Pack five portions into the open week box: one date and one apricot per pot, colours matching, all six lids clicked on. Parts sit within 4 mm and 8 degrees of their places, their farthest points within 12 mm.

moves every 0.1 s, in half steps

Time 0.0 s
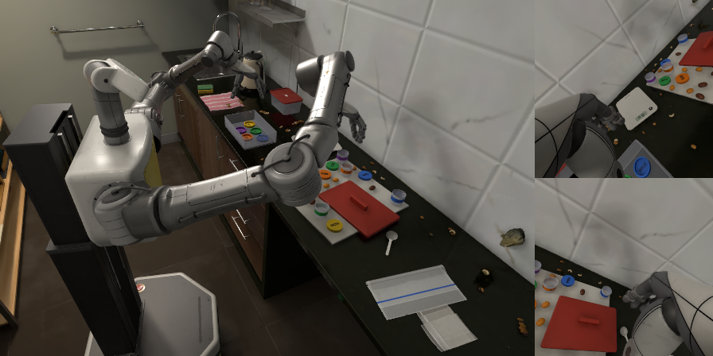C538 R558630472500600500598500518104t509490633i525612635m507613635r489613631e516601384 L484648578499600500402499481104t509510633i525388635m506387635r489387631e390649594

R499498497 L499498497
hold
Lr499511501
Lr499545493
R497498497 Li501500500r500563468
Lr501553444
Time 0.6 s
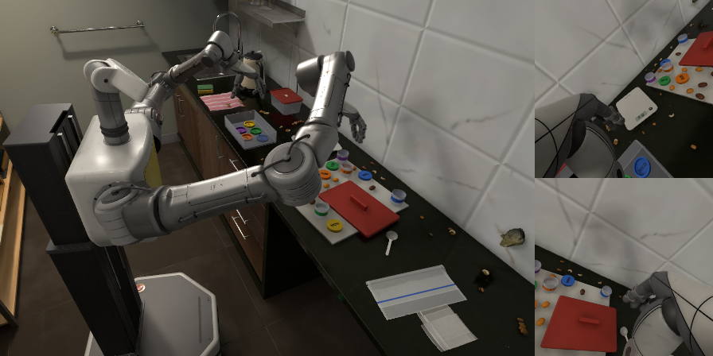C538 R558630472500600500598500518104t509490633i525612635m507613635r489613631e516601384 L484648578499600500402499481104t509510633i525388635m506387635r487433622e390649594

Lr502524450
hold
Lr500500492
Lr500500498
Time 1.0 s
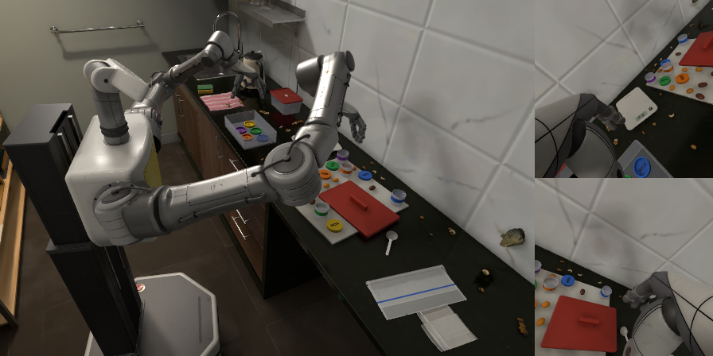C538 R558630472500600500598500518104t509490633i525612635m507613635r489613631e516601384 L484648578499600500402499481104t509510633i526388635m506387635r489457573e390649594

B502495494
B506484479
B510471461
B512462448
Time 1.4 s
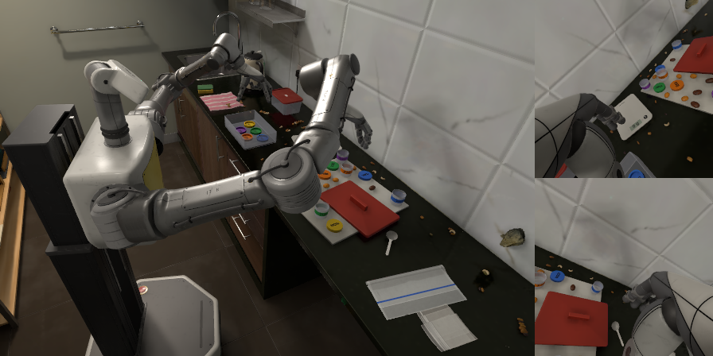C538 R560630464500600499599500515104t509490633i525612635m507613635r489613631e516601372 L491649573500600499401500485104t509510633i526388635m506387635r489457572e402648589

B513460446
L495496496 B511466456
B507480474
hold
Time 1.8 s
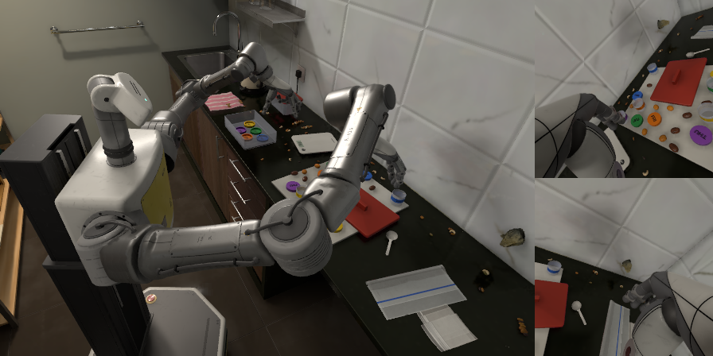C538 R571631422499600501600501501104t509490633i525612635m506613635r489613631e514601345 L518647540499600501400499499104t509510633i526388635m507387635r489457572e427649574

hold
hold
hold
hold
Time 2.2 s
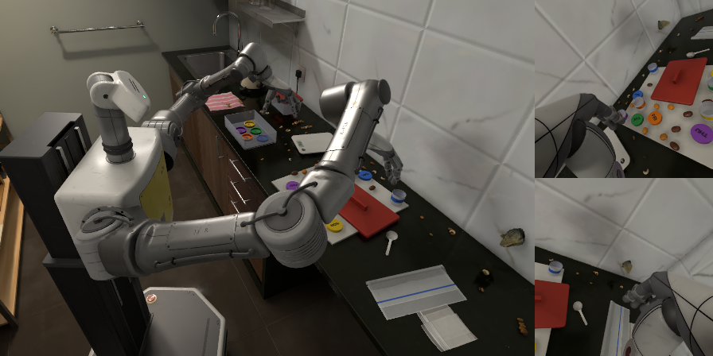C538 R570630425500600499600500501104t509490633i525612635m506613635r489613631e513601345 L517648543499600500400499499104t509510633i526388635m506387635r489457572e427649574

hold
hold
hold
hold
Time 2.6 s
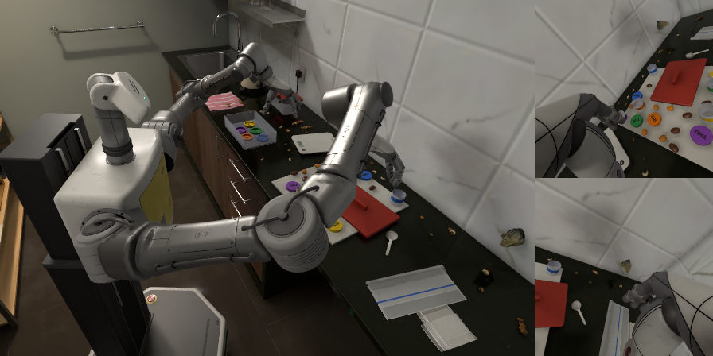C538 R570630424500600500600500501104t509490633i525612635m506613635r489613631e513601345 L517648542499600500400499499104t509510633i526388635m506387635r489457572e427649574

hold
R483500474 L512502495500496500500t501496501i500503501m500502500
R464500449 L524510497500490500500t501493501i500506501m500506500
R447500423 L534522498500482500500t502490500i500509500m500509500
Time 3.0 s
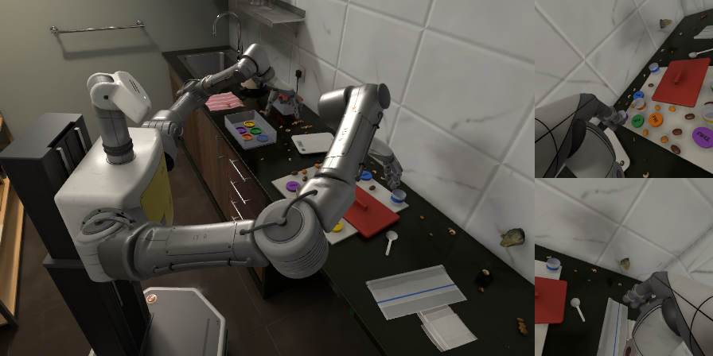C538 R567631420500600500600500500104t509490633i525612635m506613635r489613631e512601339 L520649542499600500400499496100t509506634i526391636m506390635r489457572e428647574

R438500410 L539532497501474498500t502490500i500510500m500510500
R432502403 L540538498501470498500t502490500i500509499m500510500
R432502403 L540538498501470498500t502490500i500510500m500511500
R432502403 L542540498501470498500t502490500i500510500m500511500
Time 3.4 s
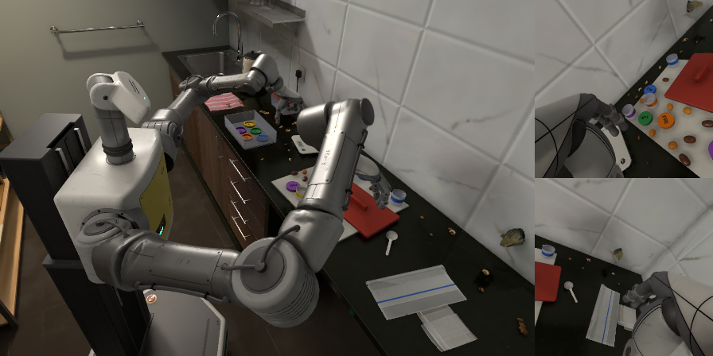C538 R555631401501600500600499501104t509490633i525612635m506613635r489613631e505602319 L528657542499600500403499477073t511493634i526404635m506403635r489457572e431642574

R432502403 L540540498501468498500t502489500i500511500m500511500
R432502401 L540540498501468498500t502490500i500511500m500511500
R432500401 L540538498501468498500t502490500i500511500m500511500
R432502401 L540540498501470498500t500501500i500501500m500501500
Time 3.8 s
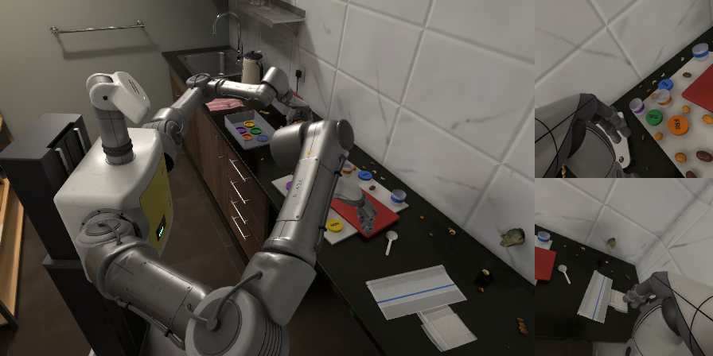C538 R542632381501600500600499500104t509490633i525612635m506613635r489613631e492604300 L537665542499600500410499456047t513481634i526418636m506417635r489457572e439640573

R432502403 L540540498500470500500t500490499i499506499m500505499r500500498
R430502403 L540540498500470500500t500501500i500502500m500502500r500500499
R430500401 L540540498503470499500t500497500i500504500m500505500
R432500401 L539540497503468499500t500496500i500502500m500502500
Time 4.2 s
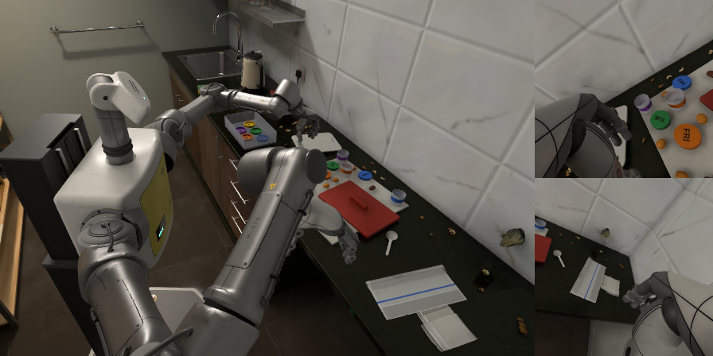C538 R528633362501600500600499501104t509490633i525612635m506613635r489613631e472606283 L546674542499600500422499438040t514478634i525422635m506421635r489457571e451649569

R432502401 L539540497501468498500t502479495i499509498m500509497r500500498
R432502403 L538542499500470500500t500499500i500501500m500501500r500500501
R432502403 L538544499502470501500
R431502405 L538544499503470499500
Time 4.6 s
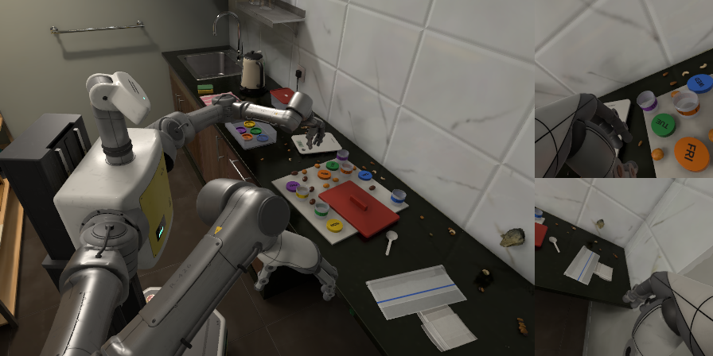C538 R515634342500600500600500501104t509490633i525612635m507613635r489613631e442605271 L554683542499600500438499422031t515471633i525425635m506424635r489457571e463657563

R434502408 L536542499501472498500
R445500422 L527540500501478498500
R459500443 L516534501500488500500
R478500470500500500500 L508522500
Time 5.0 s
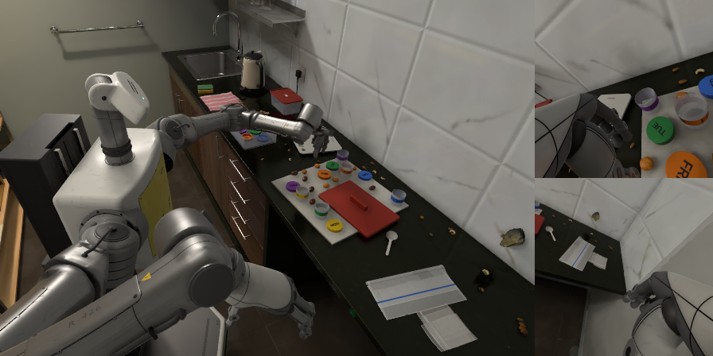C538 R504634326500600500600500501104t509490633i525612635m506613635r489613631e412601272 L560691542500600500450500413036t514475634i525424635m506423635r489457572e470664558

L502508501501498498500
hold
R498498499
hold
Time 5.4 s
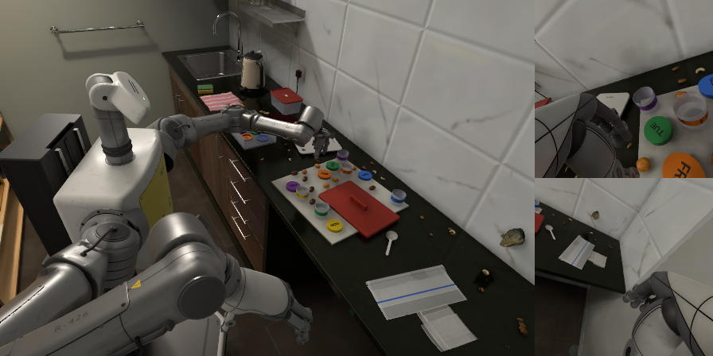C538 R503634324500600500600500501104t509490633i525612635m506613635r489613631e409600273 L561693542500600500451500413036t514475634i525424635m506423635r489457572e470664558

hold
R496498499 L496496501
R496498499 L496496501
hold
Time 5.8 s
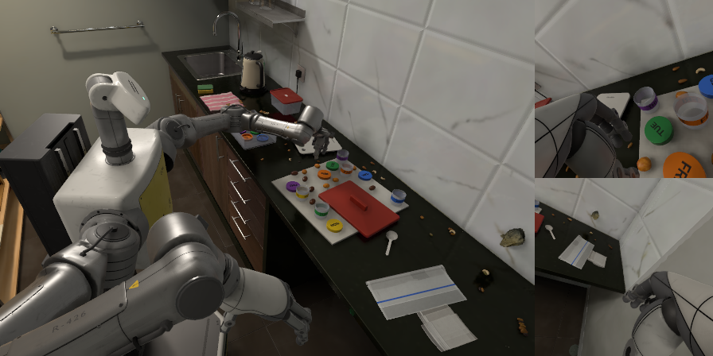C538 R503634324500600500600500501104t509490633i525612635m506613635r489613631e409600273 L560692542500600500451500413036t514475634i525424635m506423635r489457572e470664558

R496498501
hold
hold
L499500502
L501504503
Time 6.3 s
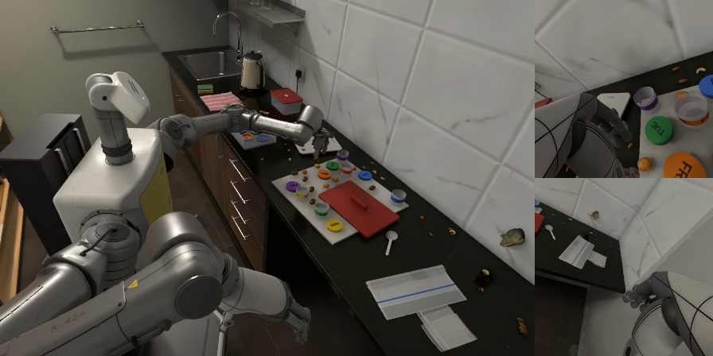C538 R503634324500600500600500501104t509490633i525612635m506613635r489613631e409600273 L561692542500600500451500413036t514475634i525424635m506423635r489457572e470664558

L501508503
L501508503499502502500
L502508501
L500510500500500500500
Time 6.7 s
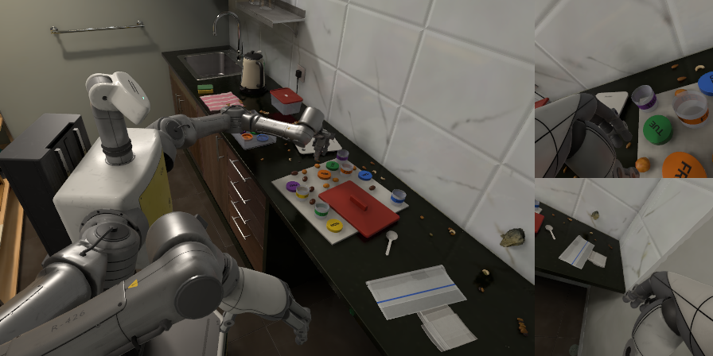C538 R503634324500600500600500501104t509490633i525612635m506613635r489613631e409600273 L561694543499600500451499413036t514475634i525424635m506423635r489457572e470665558

L498512499
L498510499
L498508499
L498510499
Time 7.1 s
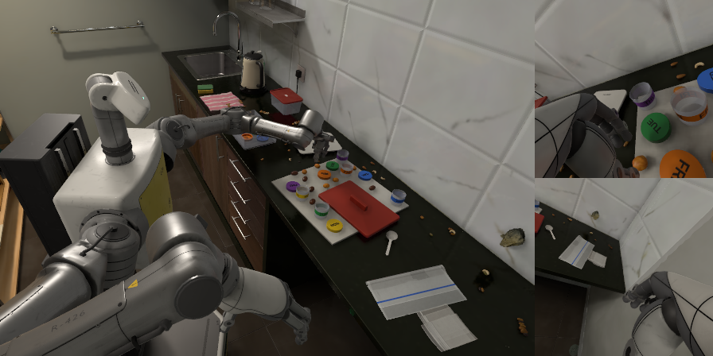C538 R503634324500600500600500501104t509490633i525612635m506613635r489613631e409600273 L561697543499600500451500413036t514475634i525424635m506423635r489457572e470666557

L498510499
L498510499
L497510501
L497512501
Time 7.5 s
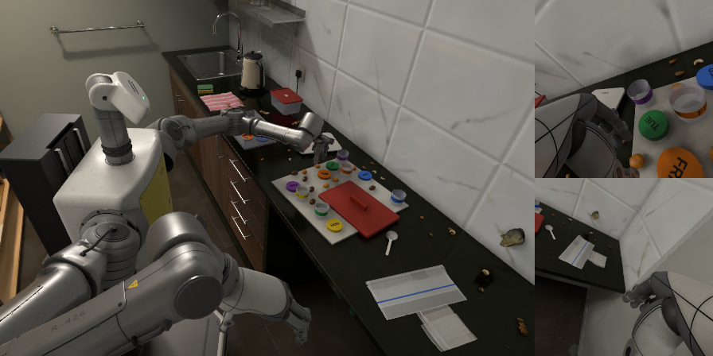C538 R503634324500600500600500501104t509490633i525612635m506613635r489613631e409600273 L561699543499600500451500413036t514475634i525424635m506423635r489457572e469667557

L498512499
L498510499
L499510502
L499510502
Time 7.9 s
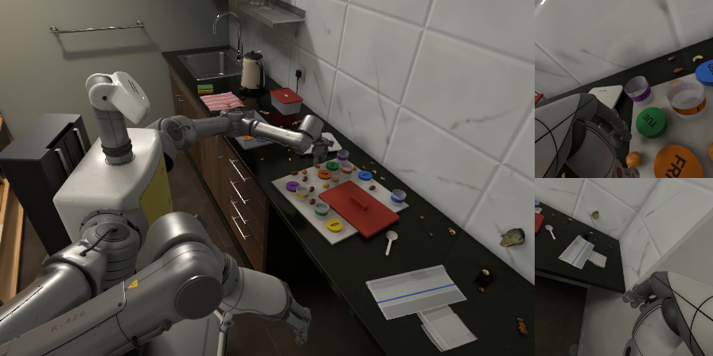C538 R503634324500600500600500501104t509490633i525612635m506613635r489613631e409600273 L561702543499600500451500413036t514475634i525424635m506423635r489457572e469669557

L498510499
L498510499
L498510499
L498510499
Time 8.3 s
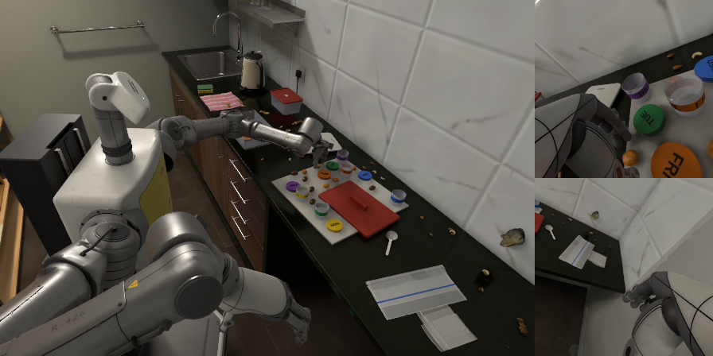C538 R503634324500600500600500501104t509490633i525612635m506613635r489613631e409600273 L561704543499600500451500413036t514475634i525424635m506423635r489457572e468670557

L498510499e500500500
L498510499
L497510501
L497512501
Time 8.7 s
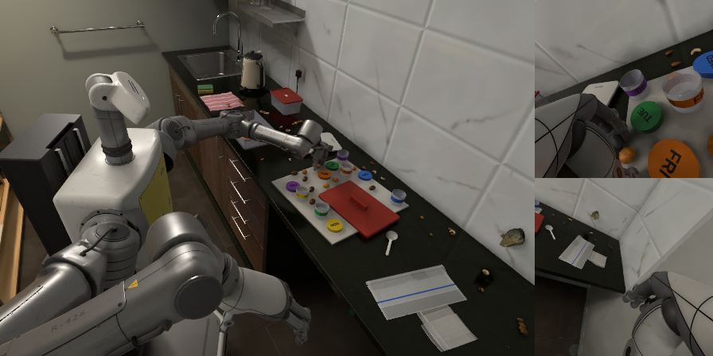C538 R503634324500600500600500501104t509490633i525612635m506613635r489613631e409600273 L561707543499600500451500413036t514475634i525424635m506423635r489457572e468670557

L497512501
L498512499
L498498499i500499500
Lm501500500
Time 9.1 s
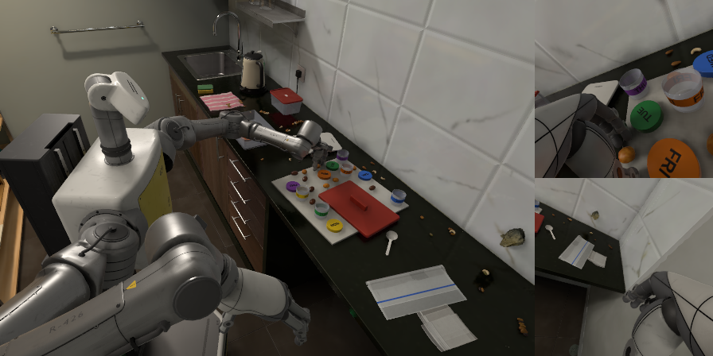C538 R503634324500600500600500501104t509490633i525612635m506613635r489613631e409600273 L561707543500600500451500413036t514475634i525423635m506423635r489457572e468671557

hold
hold
hold
hold
hold
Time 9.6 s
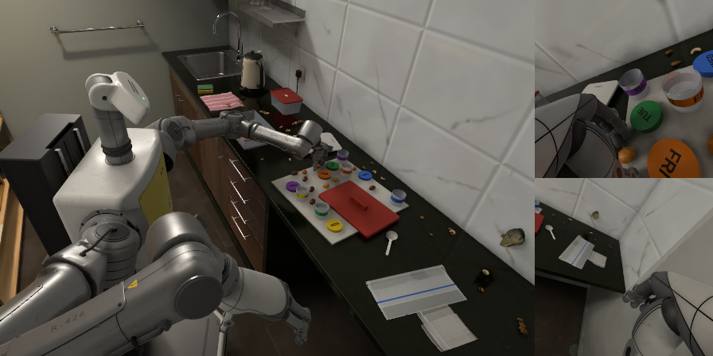C538 R503634324500600500600500501104t509490633i525612635m506613635r489613631e409600273 L561707543500600500451500413036t514476634i525423635m507423635r489457572e468670557

L498498499t500499500m499501500
L498498499501500498500t501496500i500504500m499505500
hold
L498500499t501496500i500504500m500504500
Lt500497500i500504500m500504500
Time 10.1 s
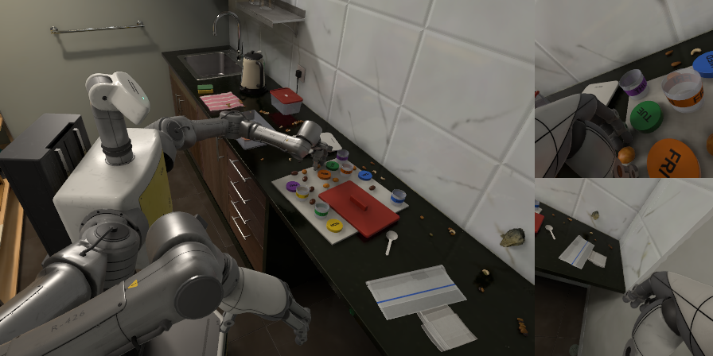C538 R503634324500600500600500501104t509490633i525612635m506613635r489613631e409600273 L561707543500600500451500413028t515472634i525427635m506428635r489457572e468671557

Lt500497500i500504500m500504500
Lt500497500i500504500m500504500
Lt501496500i500504500m500504500
Li500504500m500504500
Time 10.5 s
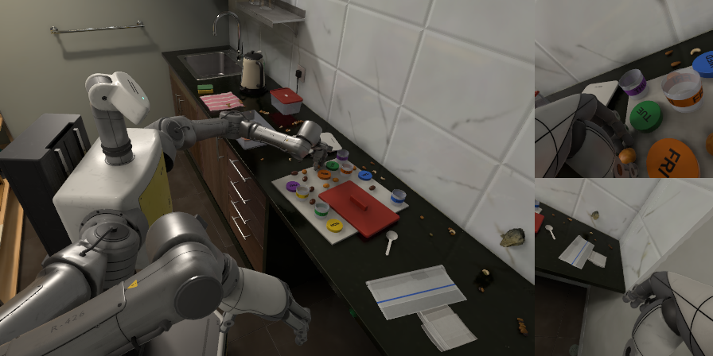C538 R503634324500600500600500501104t509490633i525612635m506613635r489613631e409600273 L561707542500600500451500413021t515470634i525432635m506433635r489457572e468671557

Lt501496500i500504500m500505500
Lt500501500i500504500m501500500
Li500504500m500499500
Lt500497499i500499500m500502499
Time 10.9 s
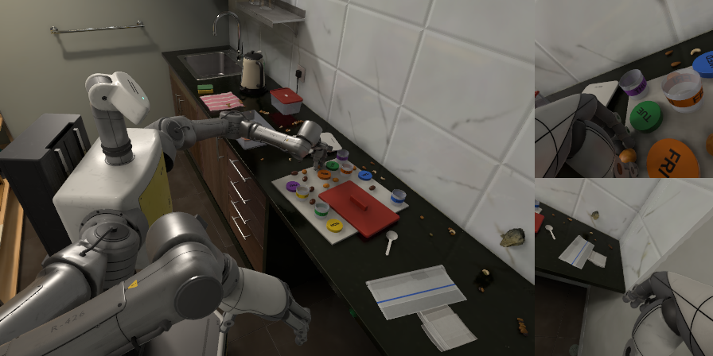C538 R503634324500600500600500501104t509490633i525612635m506613635r489613631e409600273 L561707543500600500451500413018t515470634i525437635m507434635r489457572e468671557

Lt501492499i500501500m500504499r500500498
Lt501492499r500500497
Lt501493499i500501499r500500497
Li500502499m500504499r500500497
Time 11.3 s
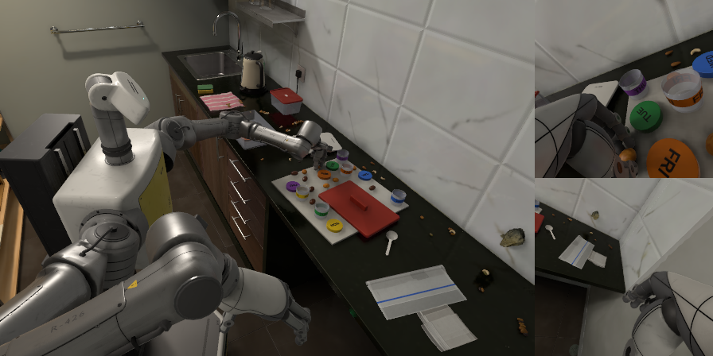C538 R503634324500600500600500501104t509490633i525612635m506613635r489613631e409600273 L561707542500600500451500413016t516468634i526436635m507435636r489457569e468671557

Lr500500497
Lr500500497
L497496501
L499474502500504500500r500499498
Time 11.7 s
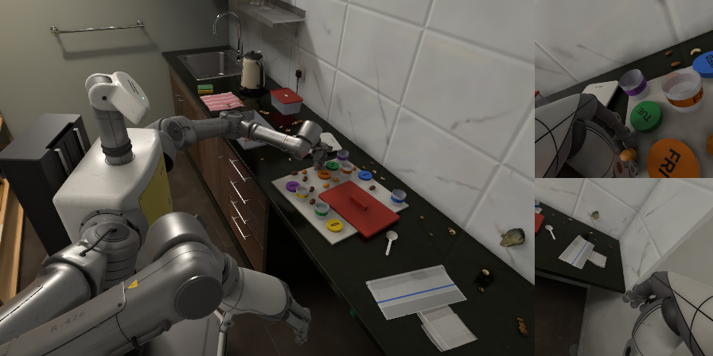C538 R503634324500600500600500501104t509490633i525612635m506613635r489613631e409600273 L561707543500600500451500413015t516468634i526437635m507435636r489457566e468671557

L503448503500510500500
L520424510500520500500
L542420521500530500500
L568438536500534500500
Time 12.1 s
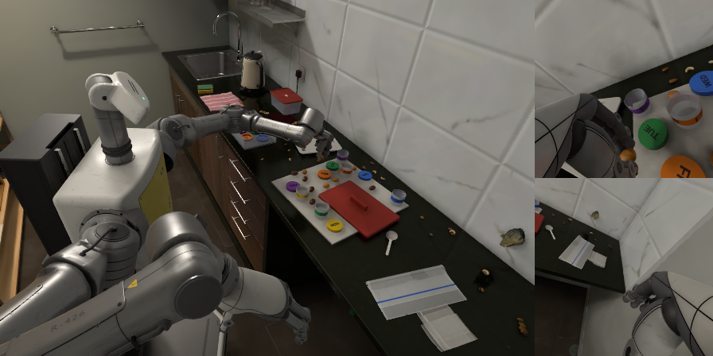C538 R503634324500600500600500501104t509490633i525612635m506613635r489613631e409600273 L566694545500600500440500420015t516468634i526437635m507435636r489456564e470664558

L584464545501534498500
L594490548501534498500
L590506547501532498500
L568522536501524496500e535496475
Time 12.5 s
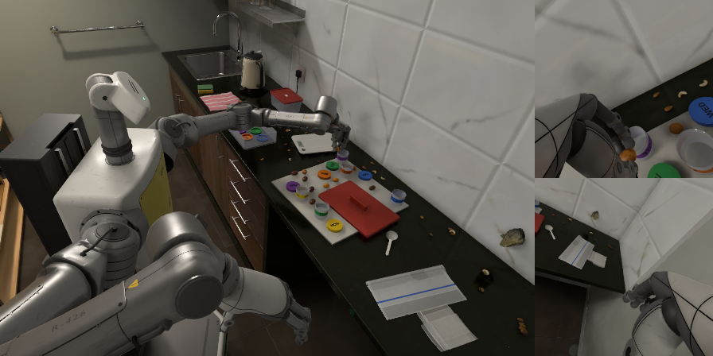C538 R503634324500600500600500501104t509490633i525612635m506613635r489613631e409600273 L584691554499600500423499437015t516468634i526437635m507435636r489456564e478659554

L541528523501514496500
L516522509
hold
L497500501501500498500
